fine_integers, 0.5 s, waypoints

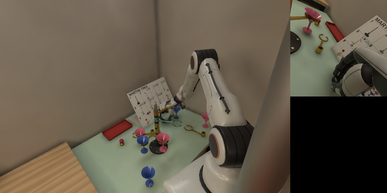R 674 -197 40, 6 2 -100, 69 72 6, 18, tips 22 45 176, 33 85 178, 9 85 178, -14 61 80, -31 59 73. Base. Camera -106 367 790, 78 -41 -48, -51 -86 -9
67423,-19691,4007,11464,28702,722,1843,2155,4534,17648,3340,8539,17786,911,8473,17812,-1418,6089,7980,-3111,5945,7257,0,0,0

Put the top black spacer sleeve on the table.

67251,-19590,1807,11518,28630,758,358,2179,5392,17410,3249,8076,17669,900,8052,17658,-1437,6127,7945,-3007,5857,7298,10,20,0
